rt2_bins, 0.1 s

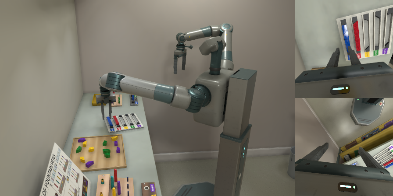R 469 -359 304, 0 0 -100, 0 100 0, 128. L 697 264 75, 1 0 -100, -67 -75 0, 36. Base. Camera -452 1459 886, 52 -77 -38, -83 -56 0

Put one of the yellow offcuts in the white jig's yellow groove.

0 128 128 128 128 128 128 0 124 147 128 128 128 125 183 128 128 128
